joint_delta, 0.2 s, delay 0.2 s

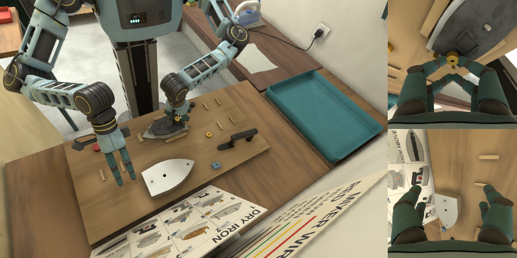R joints 30 45 -28 112 -140 92 34, 534 -269 934, 43 -3 -90, -90 -2 -43, 112, tips 19 -64 131, 19 64 131, -19 64 131, -19 -64 131. L joints 72 8 -90 83 -101 101 -61, 393 5 870, -18 23 -96, -75 -67 -2, 16, tips 19 16 131, 19 -16 131, -19 -5 127, -19 7 128. Torso joints 710. Base. Camera 803 -249 1507, -42 36 -83, 49 86 13

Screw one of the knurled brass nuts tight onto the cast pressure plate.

R500500500500501500500499t500500500i500500500m500500500r500500500 L571503405591431446045485t500487495i499520491m500508496r500492496 B500500500
